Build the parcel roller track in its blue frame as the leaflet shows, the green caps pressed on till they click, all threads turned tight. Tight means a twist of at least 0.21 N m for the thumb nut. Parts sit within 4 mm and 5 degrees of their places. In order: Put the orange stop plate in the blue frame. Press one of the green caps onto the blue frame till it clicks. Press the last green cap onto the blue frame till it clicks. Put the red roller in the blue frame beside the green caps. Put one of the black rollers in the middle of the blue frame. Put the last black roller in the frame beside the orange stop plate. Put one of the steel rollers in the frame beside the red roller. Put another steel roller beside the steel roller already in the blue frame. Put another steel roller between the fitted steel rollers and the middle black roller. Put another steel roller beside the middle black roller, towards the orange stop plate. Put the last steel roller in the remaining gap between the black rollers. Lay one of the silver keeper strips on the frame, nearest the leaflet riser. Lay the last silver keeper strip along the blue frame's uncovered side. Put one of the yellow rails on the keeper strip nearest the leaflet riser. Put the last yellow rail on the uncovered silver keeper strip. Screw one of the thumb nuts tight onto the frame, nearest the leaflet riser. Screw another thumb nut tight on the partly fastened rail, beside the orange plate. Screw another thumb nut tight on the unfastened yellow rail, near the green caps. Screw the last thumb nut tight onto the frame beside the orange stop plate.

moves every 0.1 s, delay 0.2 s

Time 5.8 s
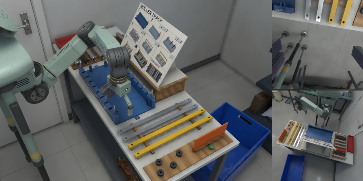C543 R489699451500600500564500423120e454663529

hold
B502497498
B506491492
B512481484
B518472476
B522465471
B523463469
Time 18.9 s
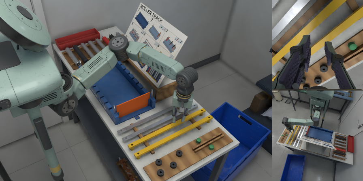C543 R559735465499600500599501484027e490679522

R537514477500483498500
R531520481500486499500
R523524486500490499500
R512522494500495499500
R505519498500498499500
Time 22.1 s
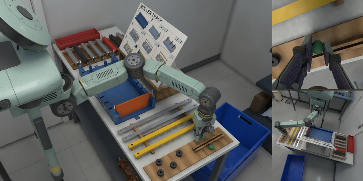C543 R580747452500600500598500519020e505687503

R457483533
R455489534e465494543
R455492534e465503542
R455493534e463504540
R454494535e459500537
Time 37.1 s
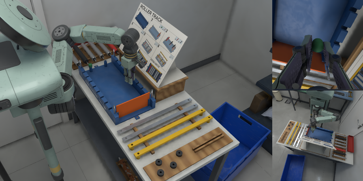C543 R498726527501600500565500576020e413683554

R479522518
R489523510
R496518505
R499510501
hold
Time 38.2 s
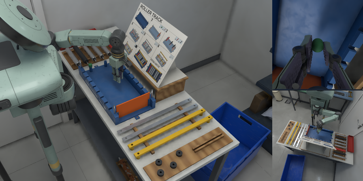C543 R484736539500600500565500576020e396690552

B503526500
B504531500
B505536500
B505539501
B505541501
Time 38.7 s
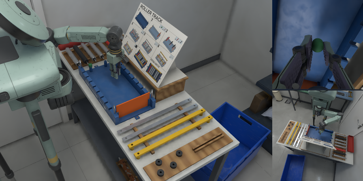C543 R480736549500600500565500576020e391690562

B505542500
B505542500
B505543500
B504539500
B504536500
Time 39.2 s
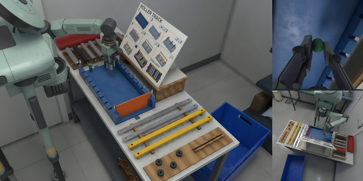C543 R472736566500600500565500576020e383690581

B503531500
B503526500
B502520500
B502513500
B501507500
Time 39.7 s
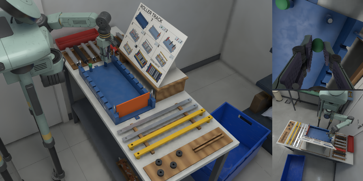C543 R463736585500600499565500576020e375690598

hold
hold
R499508508
R498516516
R498518518
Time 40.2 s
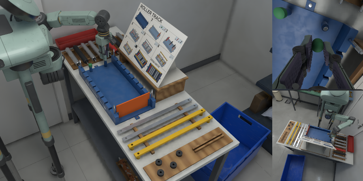C543 R462736588500600500565500576020e374690601

R499513514
R499507508501500500500
hold
hold
hold
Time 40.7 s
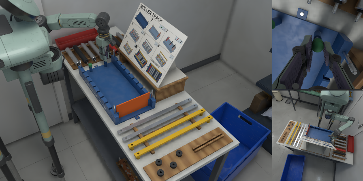C543 R461743595500600499565500576020e372694601

R500501499
R500503499
R500505499
R500506500
R500506500
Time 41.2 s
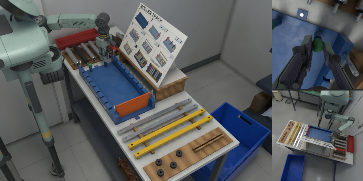C543 R461743595500600500565500576020e372695601

R500507500
R500508500
R500508500
R500506500
R500507500
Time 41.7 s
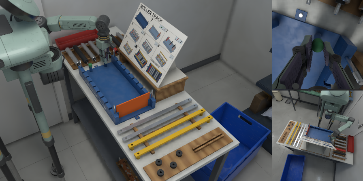C543 R461747595500600500565500576020e372696601

hold
hold
R500503499
R500500499499500501510
R500499499
R500499500500500500500
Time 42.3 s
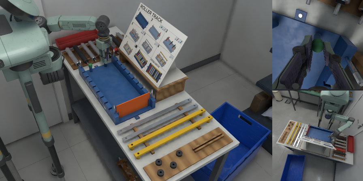C543 R461747595500600500565500576020e371696601

hold
hold
hold
R500487501
R500475507500501500509
R502477524500504500500
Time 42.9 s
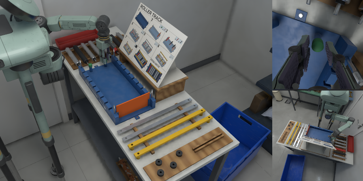C543 R461747595500600500565500576030e372696601

R503489542500507500500e504490499
R503497553499509500500e505488499
R503499558500510500500
R503499557501510500500
R504501558501510500500
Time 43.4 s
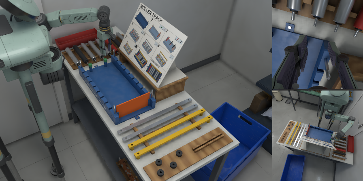C543 R462739610500600499571501570039e373691601

R504502556501510500500
R503504554501510500500
R502509546501508500500
R502515537501506500500
R502518522501504500500
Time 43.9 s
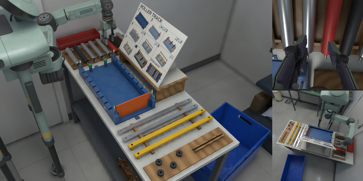C543 R464739638500600499582501557039e382692604

R501516509
R500511502
hold
hold
hold
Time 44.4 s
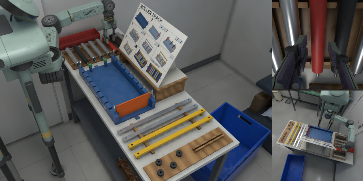C543 R464746649500600499586501552039e386696605

R500508501501500500500
R500515501
R500519500
R500515500500501499500
R499511500
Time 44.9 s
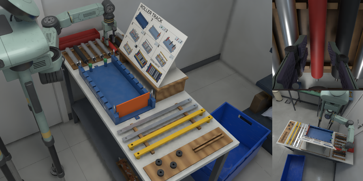C543 R464750649500600500586500552039e386698606

R499507500
R501504500
hold
hold
R500500500500500500481
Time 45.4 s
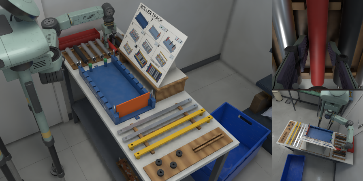C543 R464755649500600500586500551039e385701606

hold
hold
hold
hold
hold
hold
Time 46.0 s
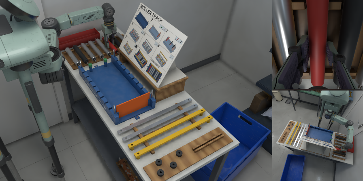C543 R464755649500600500586500551031e385701606

hold
R500485500
R500470498500501500500
R497457490500505500500
R493455481500510501500
R490460473500515501500
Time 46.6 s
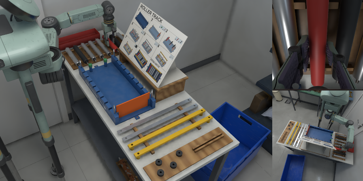C543 R464749649500600500586499551031e385698605

R488468467499518500500e481479491
R487477464499520500500e478479489
R487483465499520500500e479483489
R488488464499520501500
R489490464499520501500
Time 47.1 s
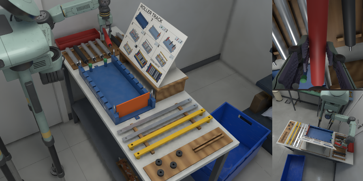C543 R459731635500600501596499527031e377687601

R490491466499520500500
R491492466499520500500
R492493467499520500500
R494494469499520501500e491493494
R497495469499520500500e492485491
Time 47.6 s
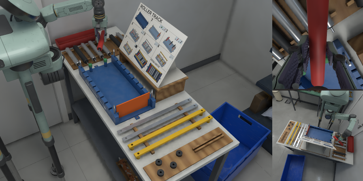C543 R454726617500600501600500490031e368684597

R498495469500520500500e494488493
R499496470500520500500e497498498
R501498473499520500500e501504502
R503499474499520500500e503504503
R504500473499520500500
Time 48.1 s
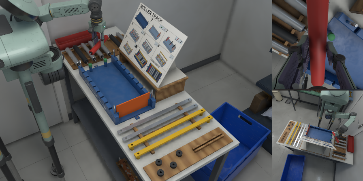C543 R452723602500600501591500459031e364681594

R504503474500520501500
R504507475500519501500
R504515476500519500500
R505523476499518500500
R503530482499514500500
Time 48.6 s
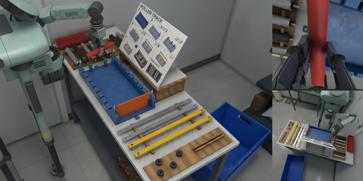C543 R454724588500600501569501427031e367683596

R502533489499509500500
R501528495
R500521498
R500510499
hold
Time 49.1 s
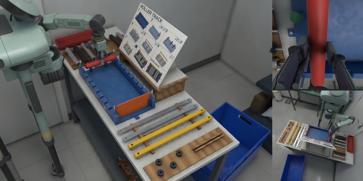C543 R456739580500600500552500414031e369692600

R500499500
hold
R500500500500501500500
R500502500
R500504500
R500506500501500499500
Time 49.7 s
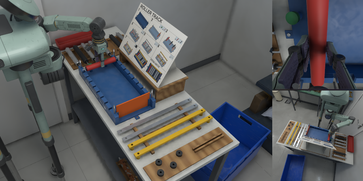C543 R456742579500600500551500414031e369694600

R500506500e498498498
R500505500e499499499
R500505500
R500505500
R500506500
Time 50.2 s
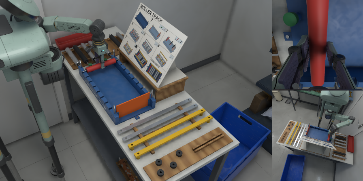C543 R456745579501600501551500414031e368694600

R500505500
R500505500
R500504500
R500503500
hold
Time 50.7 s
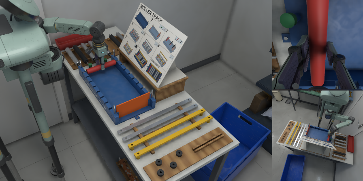C543 R456748579501600501551500414031e368696600

hold
R500500500500500500510
R500500500500500500505
hold
hold
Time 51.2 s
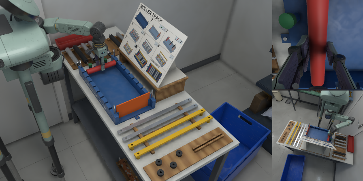C543 R456748579500600500551500414033e368696600

hold
hold
R500487500
R500475502500499500504
R500473510500493500500
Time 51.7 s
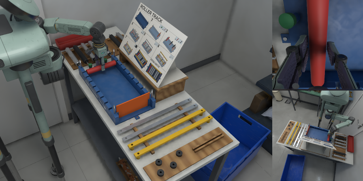C543 R456748579500600500551500414036e368696600

R500481520500486500500
R500489526500482500500
R500494528500481500500
R501497527500481500500
R501499528500481500500
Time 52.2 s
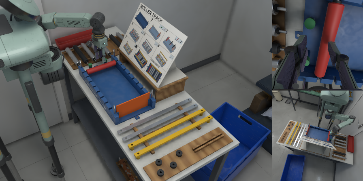C543 R456738587500600500567500426040e367691599

R501500528500481500500
R502500528500481500500
R504500528500481500500
R505500530501481500500
R506500531501481500500
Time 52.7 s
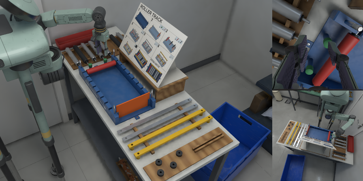C543 R456737602500600499588500452040e367689598

R507500531501481500500
R509499532501481500500
R510500533500481500500
R512500533500482500500
R513500535501481500500
